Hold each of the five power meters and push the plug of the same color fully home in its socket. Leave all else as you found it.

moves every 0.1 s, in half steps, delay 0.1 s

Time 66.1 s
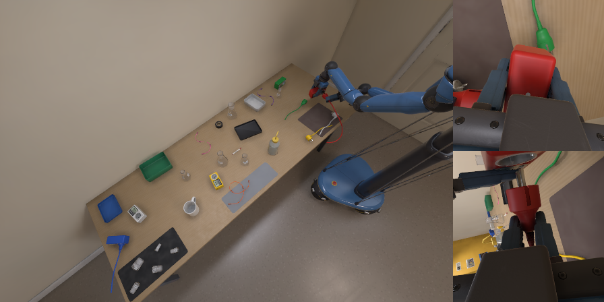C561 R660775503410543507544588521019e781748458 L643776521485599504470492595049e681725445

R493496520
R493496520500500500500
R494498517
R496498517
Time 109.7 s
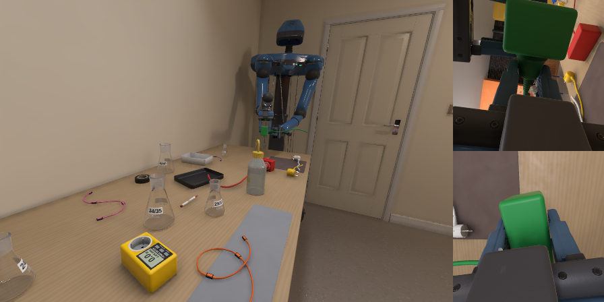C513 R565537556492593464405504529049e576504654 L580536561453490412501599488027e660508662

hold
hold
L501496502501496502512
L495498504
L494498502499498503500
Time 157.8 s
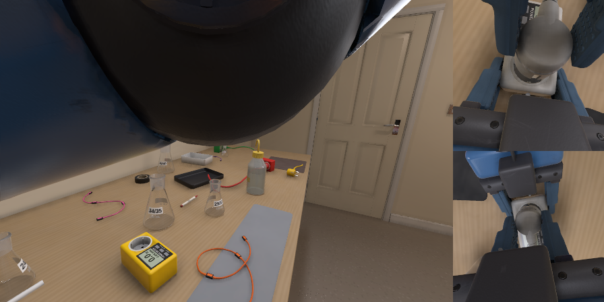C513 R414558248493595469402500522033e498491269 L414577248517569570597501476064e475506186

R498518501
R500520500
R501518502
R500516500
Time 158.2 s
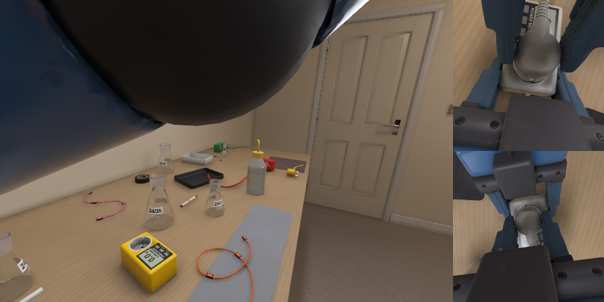C513 R414562248493595469402500522033e496490269 L414577248517569570597501476064e475506186

R500514500
R500514500
R500510500
R500508500
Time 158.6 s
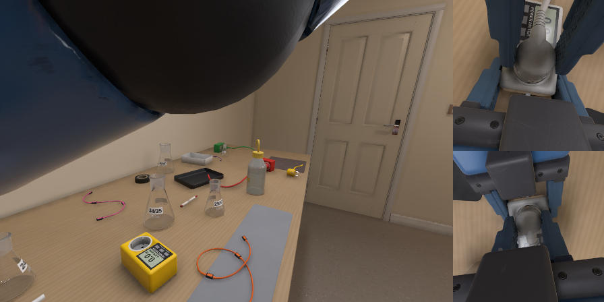C513 R414564248494595469402501522033e495489269 L414578247516569570597501476064e475506186

hold
hold
hold
R500512500
R500518500
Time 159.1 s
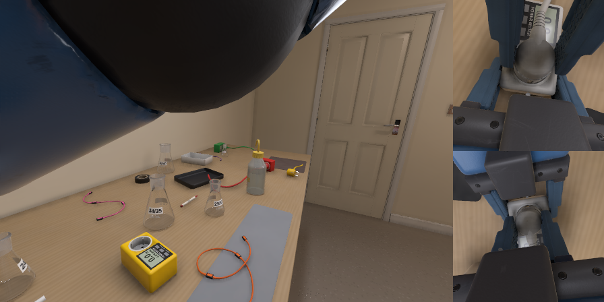C513 R414565248494595469402501522033e495489269 L414578247516569570597501477064e476506186

R500522500
R500522500502500499500
R501526502
R501530502503498501500
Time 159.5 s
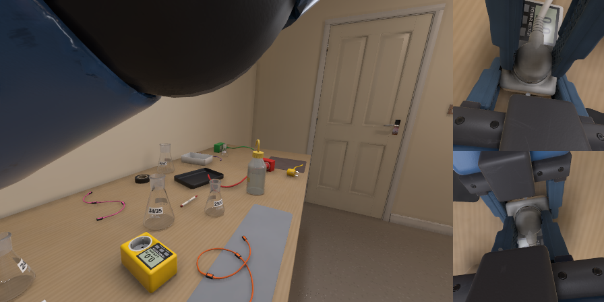C513 R414567248494595469402501522033e493487269 L414578247516569570597501477064e475506186

R501532502
R501532502504500501500
hold
hold
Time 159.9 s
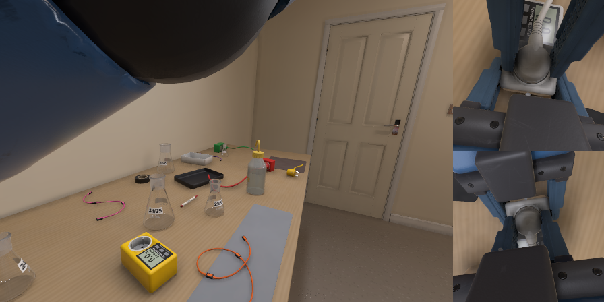C513 R414568248494595469402501521033e492486269 L414578247516570570597501477064e475506186

R498520501
R500510500
R500504500501500502500
R500498500
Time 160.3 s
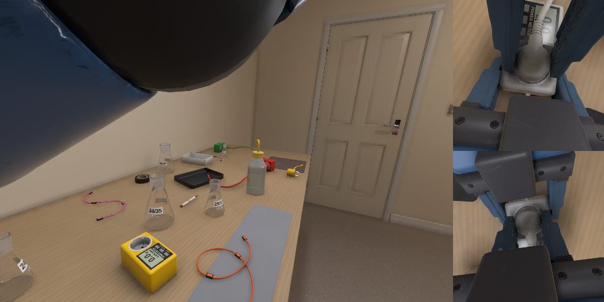C513 R414568248494595470402500522033e494487269 L414578247516570570597501476064e476507186

R500492500498500501500
R500488500
hold
hold
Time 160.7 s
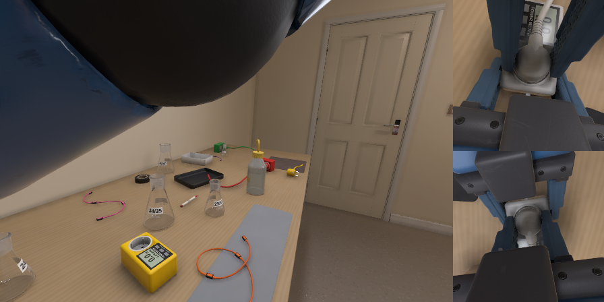C513 R414567248493595469402500522033e494488269 L414577248516570569597501476064e476507186

hold
R497496499500500500512
R498500501
R500500500
hold
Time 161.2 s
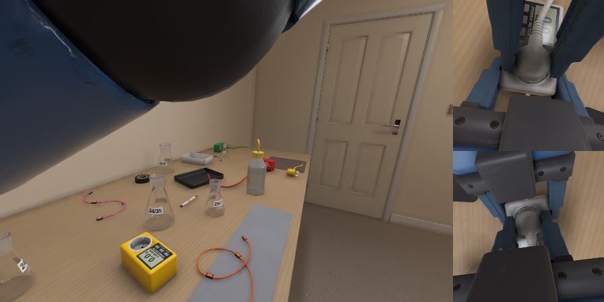C513 R414568248494595470402501522033e494488269 L414577247516570569597501476064e476506186

hold
R503500501
R503492503
R502478508
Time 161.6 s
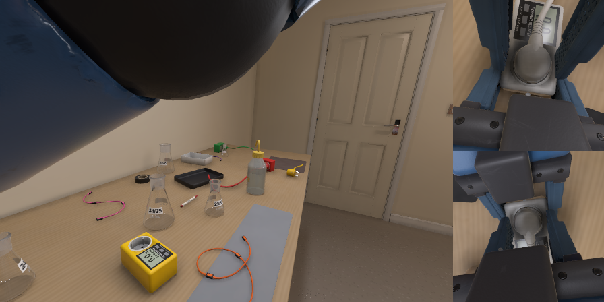C513 R414567248493595469402500522045e494488269 L414578247516570570597501476064e476506186

R504464513
R505454515
R505450517
R506452519 L500498500
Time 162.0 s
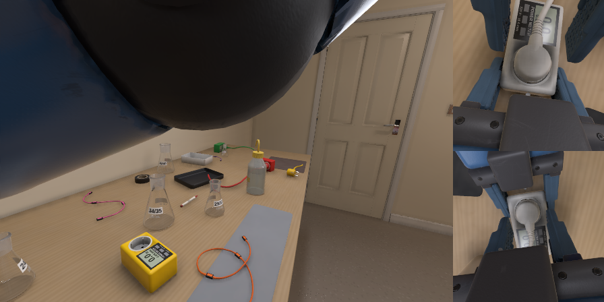C513 R415559251493595469402500522045e498492271 L414578247516570570597501476064e476506186

R510466524500510500500 L499476498
R518482532498522501500 L494454494499496498500
R529484547499534503500 L473446468502484499500
R535480560499544504500 L454454439503470501500
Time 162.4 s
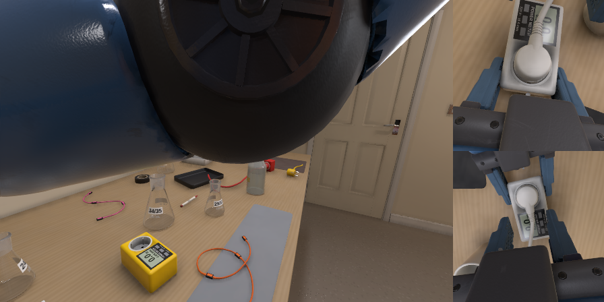C513 R418552257489595470406500533045e506498274 L413572246515571569598500479064e479508184

R539480565499548503500 L438468423503462501500
R539480565499548503500 L433482418502458499500
R538480568499546503500 L433488426500454500500
R536482568499546503500 L439490439501450502500
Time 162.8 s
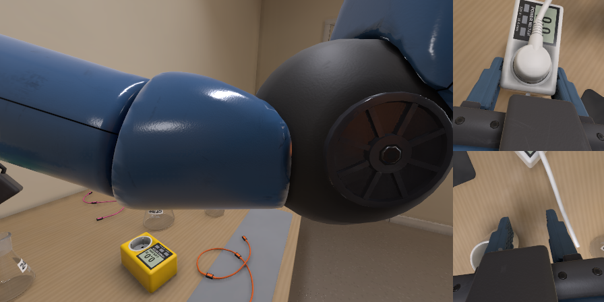C513 R426547271476594475423498564045e520506277 L399566229493570571600500509064e481509178

R538480568499548503500 L447488456501450502500
R540480569499548503500 L453486469501450502500
R540480569499546503500 L456484474501448502500
R540480567499546504500 L459486475501450502500
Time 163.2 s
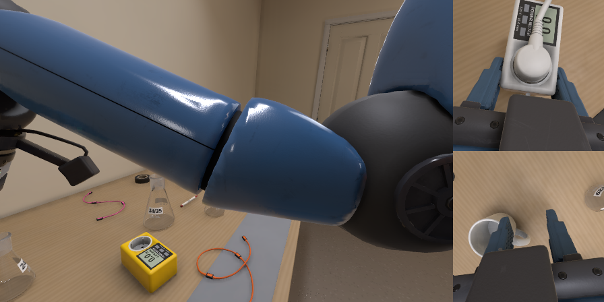C513 R435543287467593485451497587045e530510279 L387563220467570563589501546064e487511177

R540478567499546504500 L459488475501450502500
R540478569499546503500 L460488479503450501500
R540480569499548503500 L469488493501450502500
R540480569499548503500 L478488511501448502500
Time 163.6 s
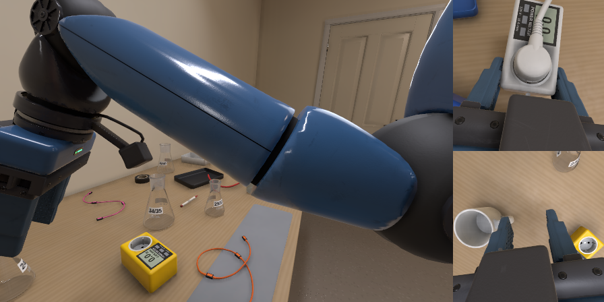C513 R444538302461592496485498599045e539512280 L378561215445570546565501576064e490512178

R540478569499546503500 L489488531501448502500
R542480569501546502500 L495494544501452502500
R540482563501544502500 L500520540501464502500
R534482556499538503500 L501546529501474502500
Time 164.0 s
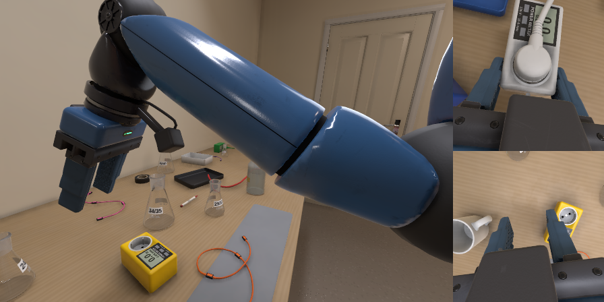C513 R453533316460591510521498598045e543513280 L376560222432569522533502594064e491512183

R529486547499532503500 L500558515501486502500
R524488537501526502500 L501556504
R513492521500516500500 L502542499
L504528499
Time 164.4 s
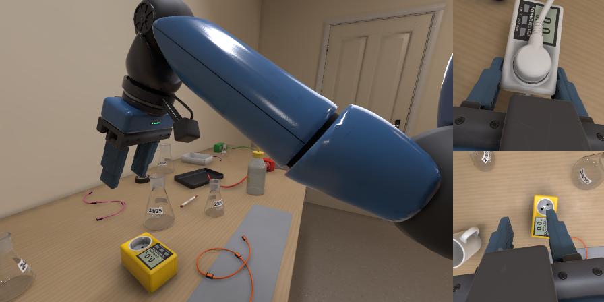C513 R459530326462590518543500591045e544513281 L376573224429569516524502597064e488511185

R502500499 L504520499
L502516499
L500512500
L500508500
